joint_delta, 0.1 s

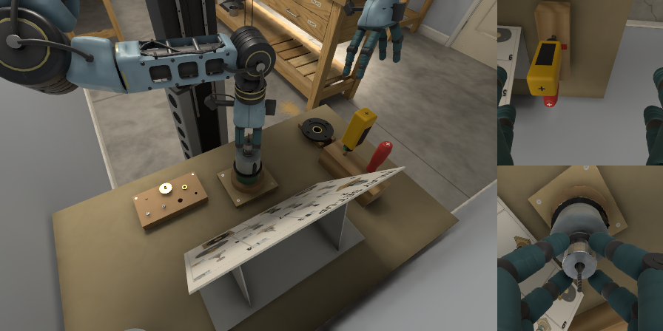R joints 33 43 -70 116 45 -88 -68, 339 -132 1001, 0 0 -100, -71 71 0, 14, tips 19 -16 131, 19 15 131, -19 15 131, -19 -14 131. L joints 55 60 -74 128 53 -80 -31, 426 184 1122, 30 -5 -95, 15 99 0, 112, tips 19 66 131, 19 -66 131, -19 -66 131, -19 66 131. Torso joints 944. Base. Camera 631 -408 1442, -43 42 -80, 67 74 2

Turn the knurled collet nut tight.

R500500500500500500500492t500504500i500495500m500495500r500505500 Li500500500 B500500500
